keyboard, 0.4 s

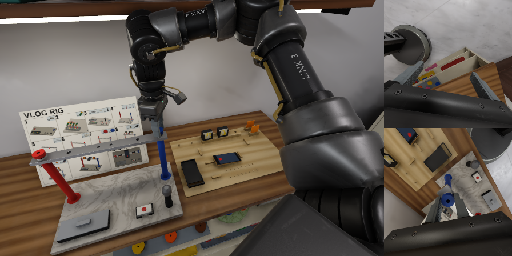R -108 355 440, 0 100 0, -15 0 -99, 29. L -511 383 -103, 0 100 0, -91 0 42, 110. Base. Head -38 38. Camera 619, 0 62 78, 100 0 0

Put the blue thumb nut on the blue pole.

R> e10 z15
